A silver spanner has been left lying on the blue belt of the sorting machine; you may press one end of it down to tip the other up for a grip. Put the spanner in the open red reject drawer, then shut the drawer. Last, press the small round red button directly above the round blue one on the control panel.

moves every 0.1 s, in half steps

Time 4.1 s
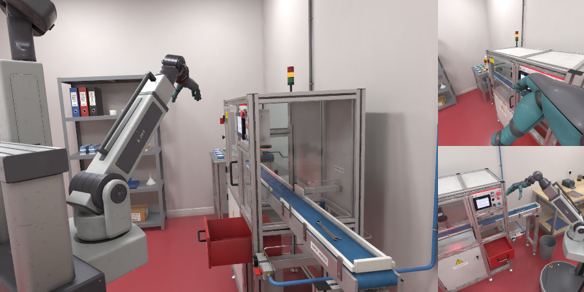C508 R461486595466574559577485562093t515490622i521603619m504605623r487605619l472601598e449475533

R504500501
Rm500499500
Ri498500500m500485501r500493502l500498501
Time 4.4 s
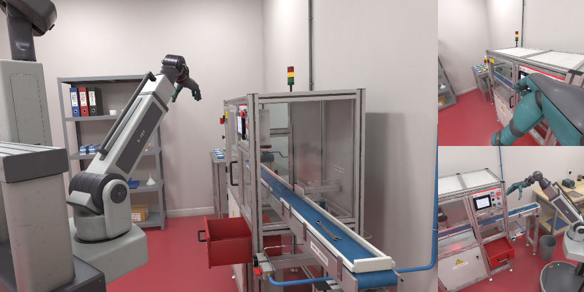C508 R461486595467574559577485562093t515490622i521603619m504604623r487605620l472601598e449475533

Ri496500500m500461494r500464501l501481507
Ri495500500m501443477r501442485l504457503
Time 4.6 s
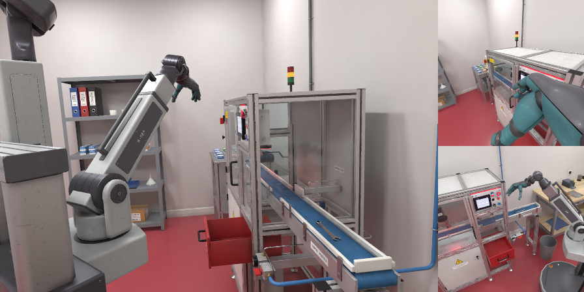C508 R461486595467574559577485562085t515490622i518603619m504577621r487582623l472590604e449475533

Rm502450466r503440464l509440482
Rm502471471r504463462l509452467
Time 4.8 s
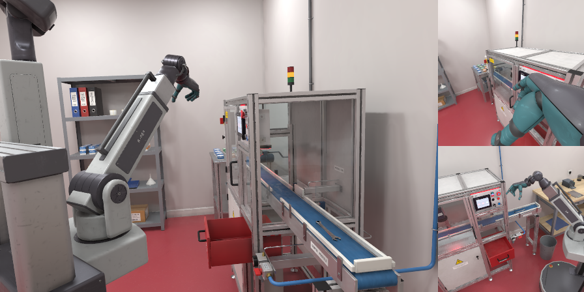C508 R461486595467574559577485562068t515490622i516603619m505542597r490540598l477546595e449475533

Rr503485473
Rm501497494r501496488l502495487
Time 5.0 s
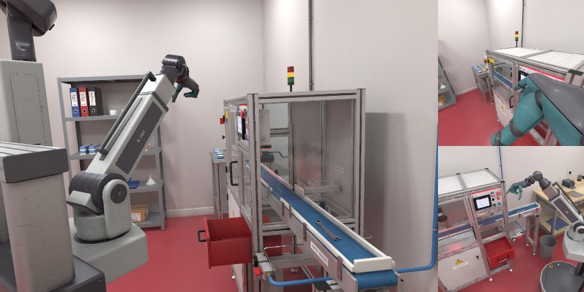C508 R461486595467574559577485562065t515490622i516603619m506537589r491532582l481533574e449475533

Rr500498494l502499494
R510506497498502500500t500504500i499497501r500499497l501499497
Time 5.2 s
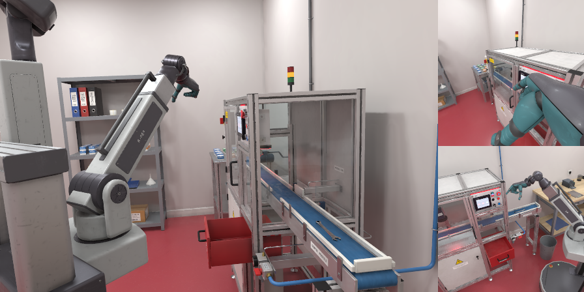C508 R461486595467574559577485562065t515490622i516603619m507537587r491532579l481533572e449475533

R519512491497504496500t500508500i499494502
R536524483495506493500t500510500i500491503
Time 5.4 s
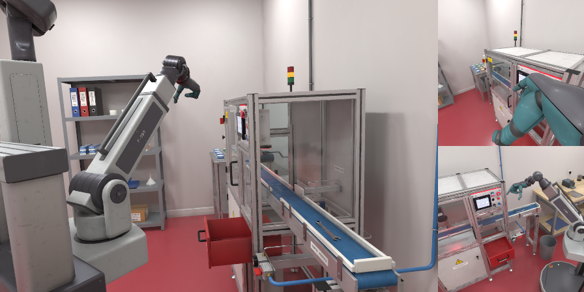C508 R463488594469575558578485561057t515496622i515599620m507537587r491531578l481532571e450476532

R553536474490508489500t500510499i500490502
R566546466486512488500t500510496i500490497
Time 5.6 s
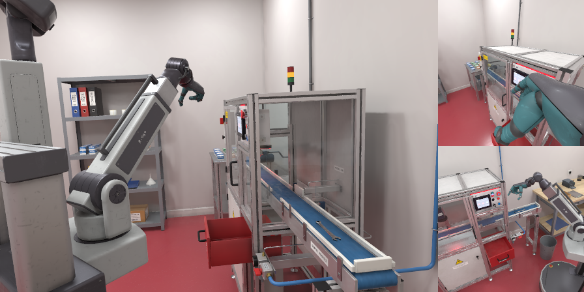C508 R469492591474578556579484559047t515502622i515592622m507537587r491531578l481532571e452478531

R577554460485516484500t500511489i500490491
R582558455483516482500t500510487i500490486
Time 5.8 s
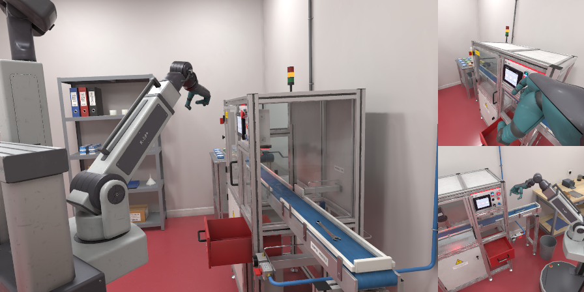C508 R478499586482582554581482555036t515510615i515585616m507537587r491531578l481532571e455481529

R584560455483516482500t501509489i501490487
R584560455483518484500t501509493i501490492
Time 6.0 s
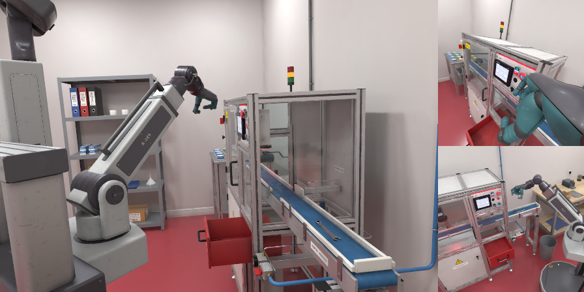C508 R486505581490586549583480552027t516515608i516578607m507537587r491531578l481532571e458485527

R584562455483518484500t502510495i502490497
R584560453483516484500t501510497i501494499
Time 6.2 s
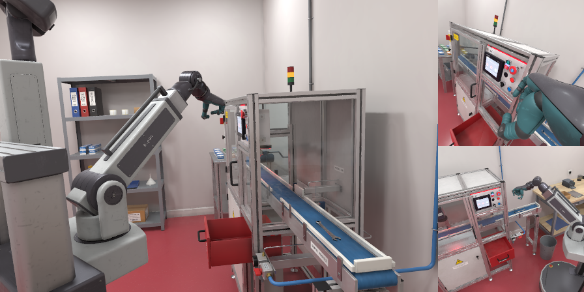C508 R495511577497589545585479548018t517522605i517572606m507536587r491531578l481532571e461490525

R582560453483516484500t501504499i501495500
R582560453484516486500t500503500i500496500
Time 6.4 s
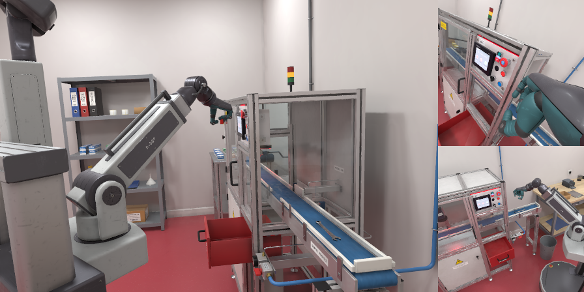C508 R504518571504592540587477544013t517525604i517570605m507536587r491531578l481532571e465494523

R582562453484516486500t500502500
R582562453486516486500
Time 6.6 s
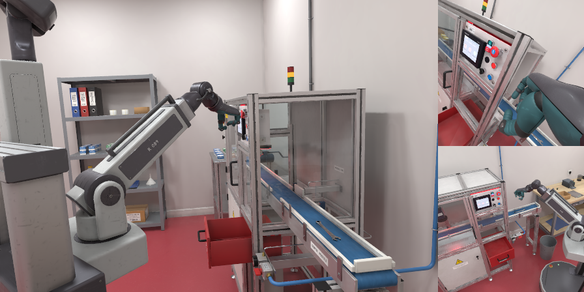C508 R513524566510593535588475541011t517526604i517568605m507536587r491531578l481532571e469499521

R582564453488516488500t500499499i500498499
R582564453488516490500t500502498i501495498m500499497r500499497l501500498
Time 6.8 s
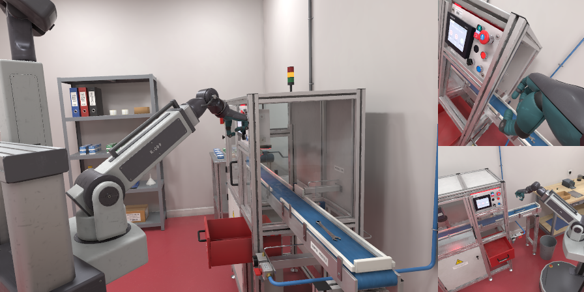C508 R521531561516594530589473537010t517526604i518567605m507536587r491531578l481532571e473504520

R582564453488516490500t500501500i500499500m499500500r500500499l501500500
R582564451490516489500t500502500i500499500m500500499r500500499l501500500
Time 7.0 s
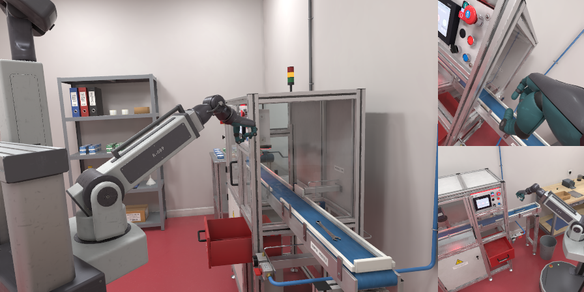C508 R530538556520594526590472533008t517528604i518565605m506536586r491531577l482532570e477510518

R580564452493516491500t500500501i499502501m500500501r500501501
R580564452493514493500m500500501
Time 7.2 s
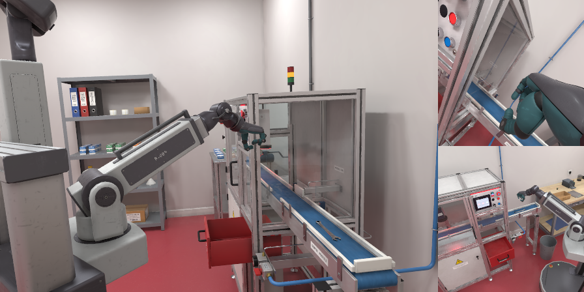C508 R538544550524594523591470529008t517528604i518566605m506536586r491531578l482532570e482515516

R580566452493514495500i500502500
R580568454495514495500i500501500
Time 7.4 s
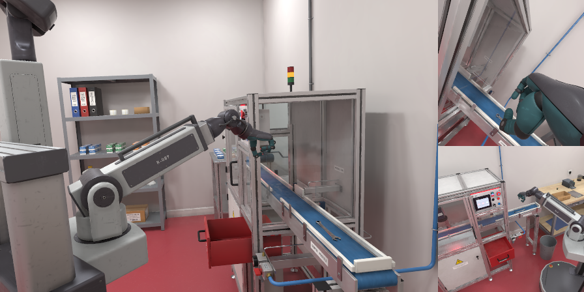C508 R547551545526595519592469526008t517528604i518567605m506536587r491532578l482532570e487521514

R578568456495514495500
R578570456495512497500l500500501
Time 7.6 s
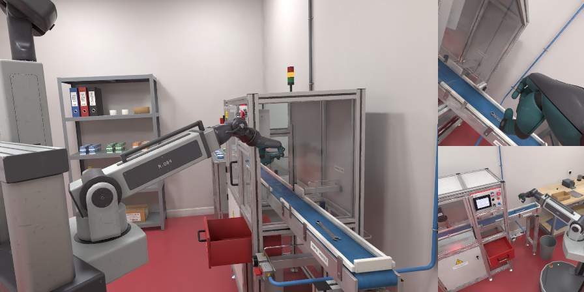C508 R555558540528594517592468522009t517528604i518567605m506536587r491532578l482532570e493527512

R579572458496512499500
R579576462496512501500
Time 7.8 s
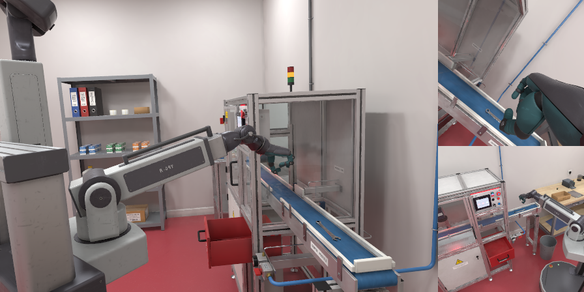C508 R563566536529595514593469519009t517528604i518567605m506536587r491532578l482532571e500532510

R578578466496510503500
R578578468495508505500
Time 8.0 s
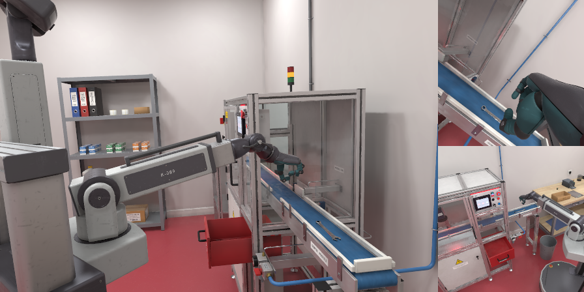C508 R571574532528595512594470516009t517528604i518567605m506536587r491532578l482532571e507538509

R576580470495508507500
R575582475495508509500
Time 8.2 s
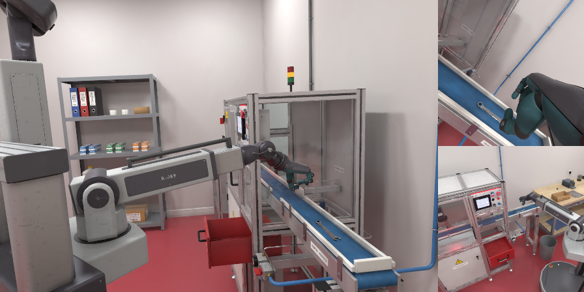C508 R579583529525596510595473514009t517528604i518567605m506536587r491532578l482532571e515544508

R576586479494508513500
R575588487494506515500
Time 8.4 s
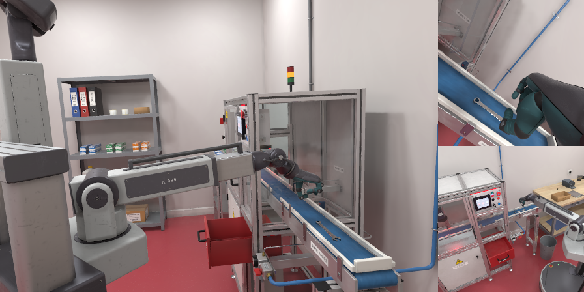C508 R587592526521598507597479512009t517528604i518567605m506536587r491532578l482532571e524550508

R572592493492506517500
R565586500492504517500
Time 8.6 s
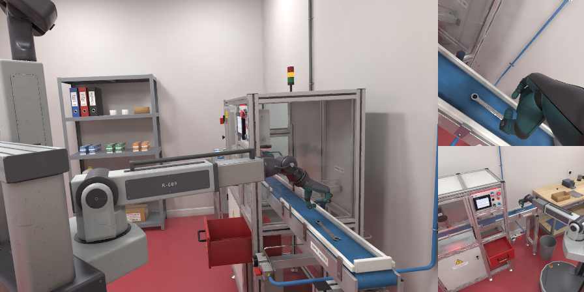C508 R594602525514599504598485511009t517528604i518567605m506536587r491532578l482532571e533556509

R555578506492502517500
R542562508494502515500
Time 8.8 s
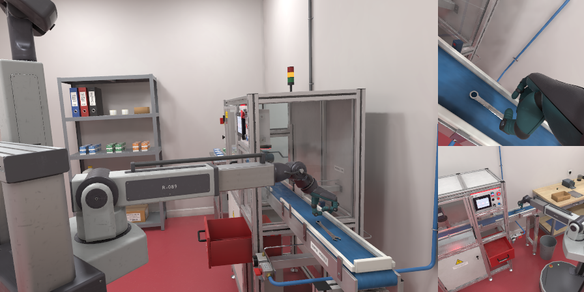C508 R599609526508600502599492511009t517528604i518567605m506536587r491532578l482532571e542561510

R529544508496500511500
R517524506497500507500
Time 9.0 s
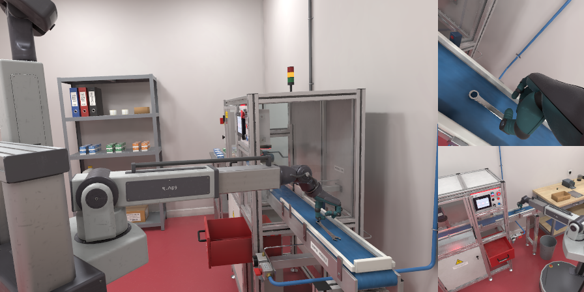C508 R602614527504600501599496511009t517528604i518567605m506536587r491532578l482532571e547564512

R507508503
hold
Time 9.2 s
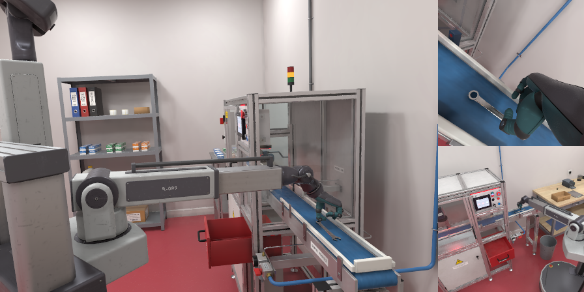C508 R602614527504600500599496510009t517528604i518567605m506536587r491532578l482532571e549565513

R500500502500500500500
R500500502
hold
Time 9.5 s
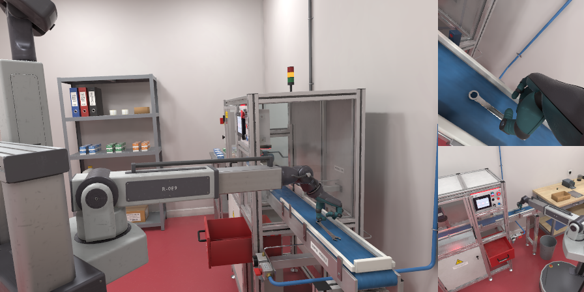C508 R602614527504600500599496510009t517528604i518567605m506536587r491532578l482532571e549565513

R498500498
R493506495500502500500
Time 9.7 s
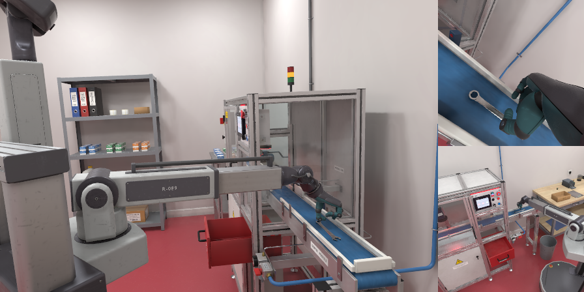C508 R602614527504600500599496510009t517528604i518567605m506536587r491532578l482532571e548565512

R488514490
R486524490500504500500
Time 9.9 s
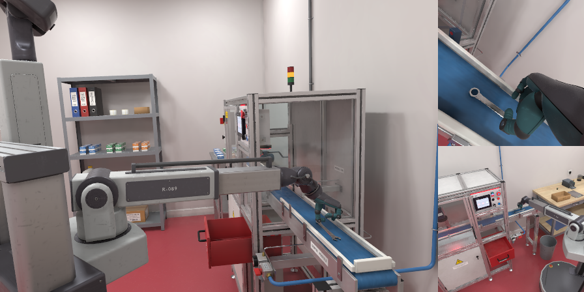C508 R600615526504600500599496510009t517528604i518567605m506536587r491532578l482532571e547566512

R489532492
R493534495
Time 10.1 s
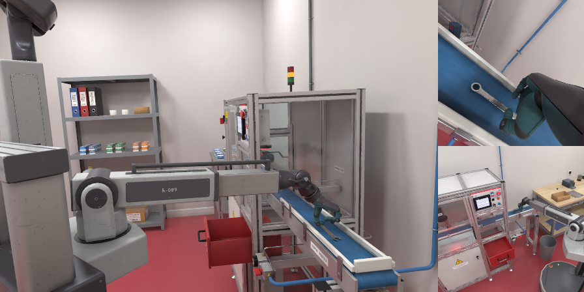C508 R599619525504600500600496508009t517528604i518567605m506536587r491532578l482532571e546569511

R500532498
R500528502
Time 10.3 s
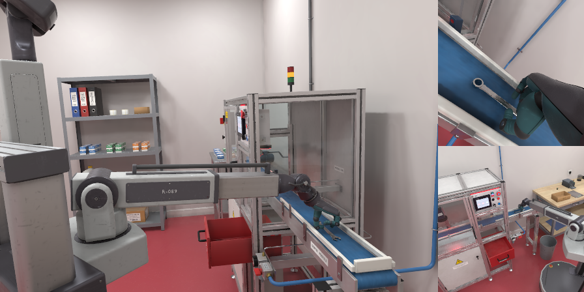C508 R599622524504600500600496508009t517528604i518567605m506536587r491532578l482532571e546571511

R500524502
hold
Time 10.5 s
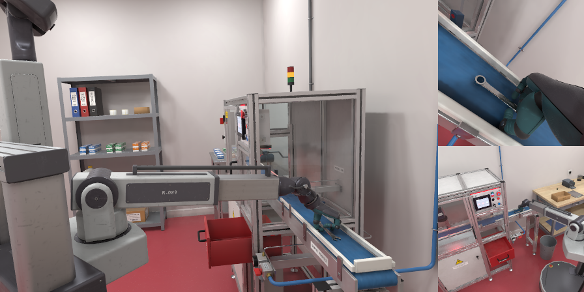C508 R599625524504600500600496508009t517528604i518567605m506536587r491532578l482532571e546574511

R500504500
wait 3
Rt500502500i500499500
Rt500505500i500496500
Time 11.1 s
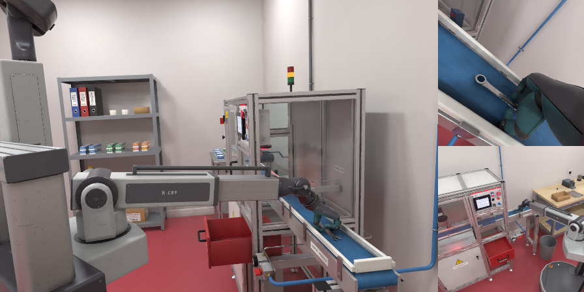C508 R599625524504600500600496508008t517528604i518567605m506536587r491532578l482532571e546574511

hold
Ri500496500
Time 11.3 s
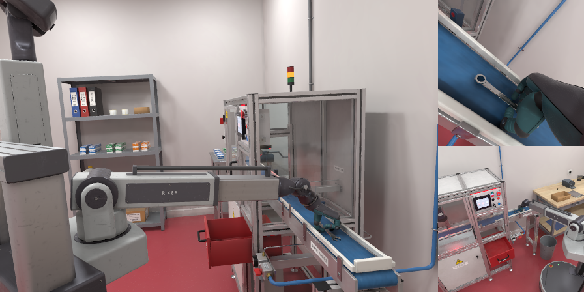C508 R599625524504600500600496508004t517532604i518565605m506536587r491532578l482532571e546574511

Ri500496500
Rt500501500i500496499
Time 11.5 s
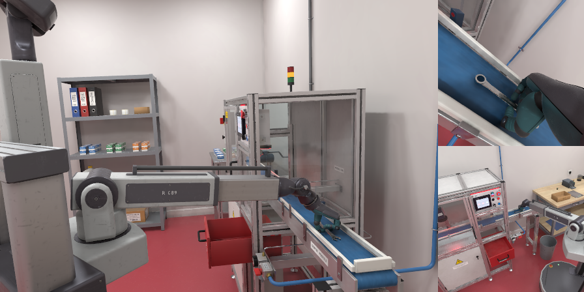C508 R599625524504600500600496508001t517533604i518563605m506536587r491532578l482532571e546574511

Rt500502500i500495499
Rt500503500
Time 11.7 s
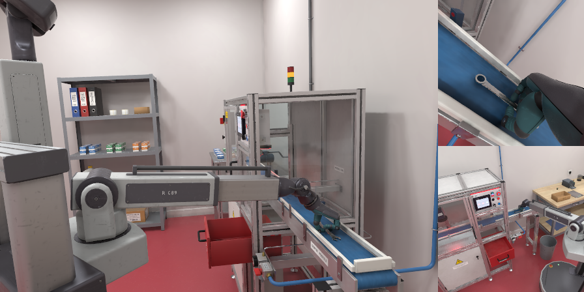C508 R599625524504600500600496508000t517534604i519561604m506536587r491532578l482532571e546574511

Rt500503500i500501500
Rt500499500i500499500
R502502502t501501498i501496498m500499497r500499497l501500498
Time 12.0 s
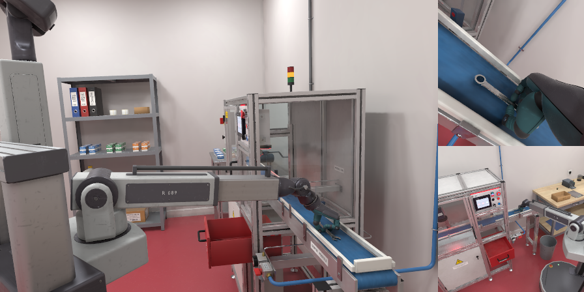C508 R599625524504600500600496508000t517535604i519560604m506536587r491532578l482532571e546574511

Rt501502499m500498496r500499496l502499496
Rt501503499i501496498m500498496r500499496
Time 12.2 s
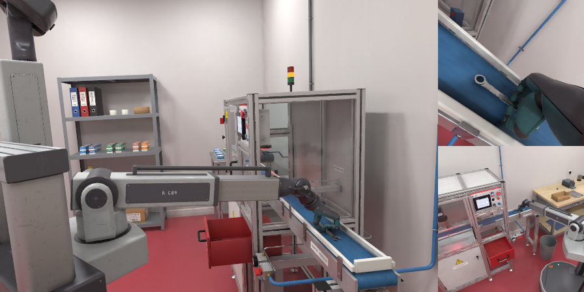C508 R599625524504600500600496508000t518535603i519558603m506535585r492531576l482531569e546574511

Rt500504499m500498496r500499496l502499496
Rm500498496r500499496l501500496
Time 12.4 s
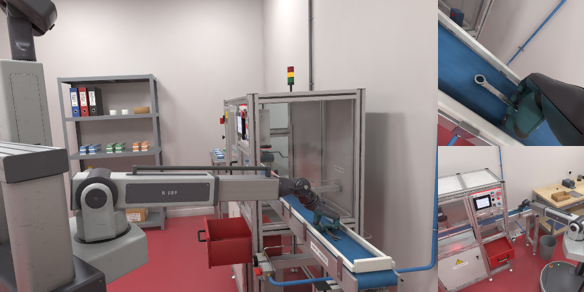C508 R599625524504600500600496508000t518535604i519558603m506534582r492531574l483531566e546574511

Rm500499496r500499496l501500497
Rm500499496r500499496l501500498
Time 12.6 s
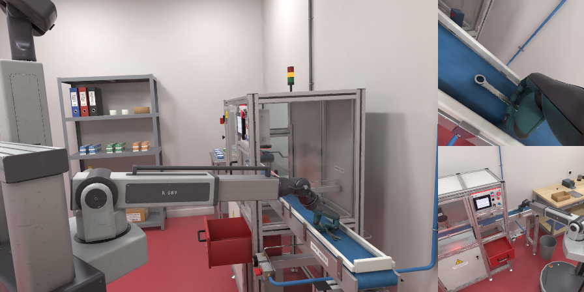C508 R599625524504600500600496508000t518536604i519558603m506533580r492530572l483531563e546574511

Rr500499496l501500498
R502496502t500502498m500500497r500499496
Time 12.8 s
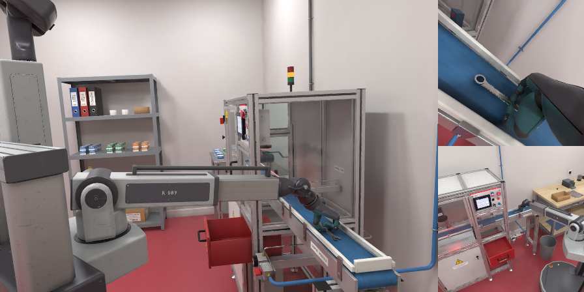C508 R599625524504600500600496508000t518536604i519558603m506532578r492529570l483530562e546574511

R502490502
R502484502
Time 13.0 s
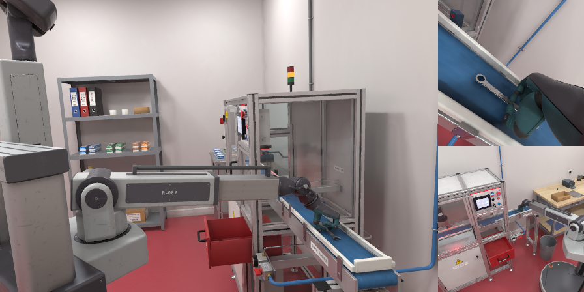C508 R599624524504600500600496508000t518537603i519558604m506533576r492529569l483530561e546573511

R500478500t500502498i500495498m500500497r500500497l500501498
R500468500t500503498m501500496r500500496
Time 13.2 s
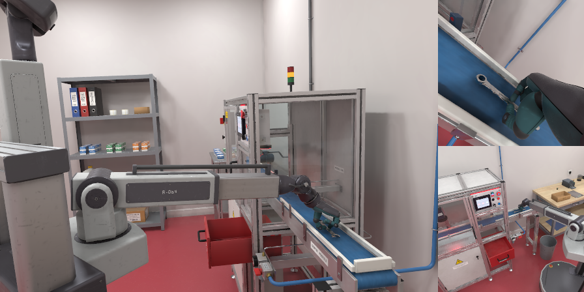C508 R599622524504600500600496508000t518537603i519558604m506533575r492529568l483531560e546571511

R498460500
R492454501502500498500i501494497m500500497r500500496l501500498
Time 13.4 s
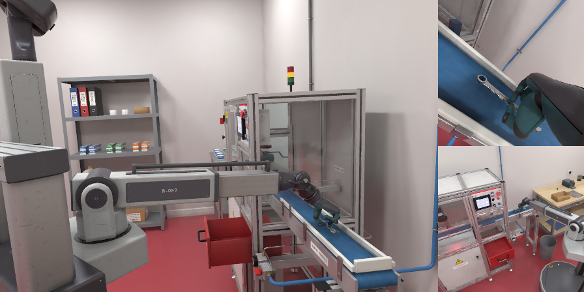C508 R599618524504600500600496508000t518537603i519558604m507533572r492529566l483531559e545568511

R486452500503500495500
R482460499503500493500
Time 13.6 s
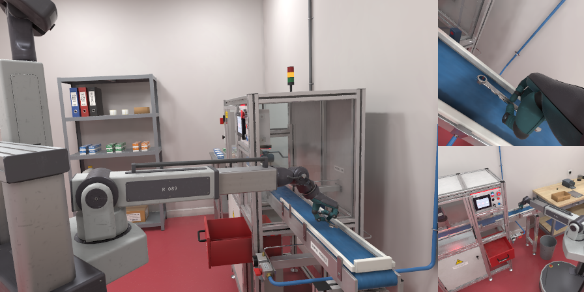C508 R597613524505600502600495508000t518537603i519558604m507533571r492529565l483531557e543564510

R484472498501500494500
R490486501
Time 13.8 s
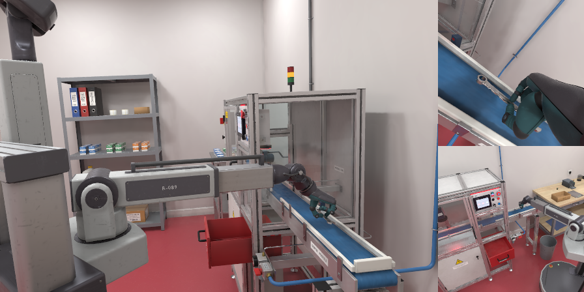C508 R596609524508600502599492508000t518537603i519558604m507533571r492529564l483531557e540562509

hold
hold
